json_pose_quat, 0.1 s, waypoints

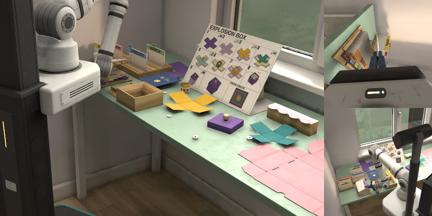R 478 128 66, 75 61 -25, 12 25 96, 3. Base. Camera -1118 -1030 713, 81 43 -40, 47 -88 3
{"arm": {"position": [0.478, 0.128, 0.066], "rotation": [0.297, 0.297, 0.733, 0.534], "gripper": 0.003}, "base": [0.000, 0.000, 0.000]}

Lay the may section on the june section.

{"arm": {"position": [0.479, 0.127, 0.053], "rotation": [0.297, 0.298, 0.732, 0.535], "gripper": 0.000}, "base": [0.000, 0.000, -0.001]}
